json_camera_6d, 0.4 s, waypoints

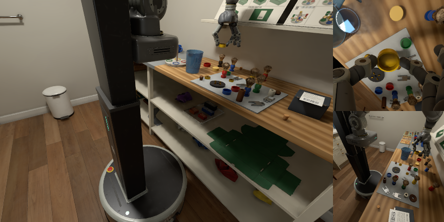R 367 -444 992, -3 83 55, 100 1 5, 41, tips 0 -34 175, 30 94 176, 0 30 178, -30 94 176. Base. Camera 1226, 3 -84 -55
{"arm": {"position": [0.367, -0.444, 0.992], "rotation": [-0.036, -0.551, 0.834, 0.999, 0.008, 0.048], "gripper": 0.041, "thumb": [0.000, -0.034, 0.175], "index": [0.030, 0.094, 0.176], "middle": [0.000, 0.030, 0.178], "ring": [-0.030, 0.094, 0.176]}, "base": [0.000, 0.000, 0.000]}

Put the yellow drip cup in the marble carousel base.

{"arm": {"position": [0.273, -0.518, 1.075], "rotation": [-0.066, -0.552, 0.831, 0.997, -0.004, 0.076], "gripper": 0.026, "thumb": [0.000, -0.023, 0.173], "index": [0.030, 0.094, 0.176], "middle": [0.000, 0.014, 0.173], "ring": [-0.030, 0.094, 0.176]}, "base": [0.000, 0.000, -0.001]}
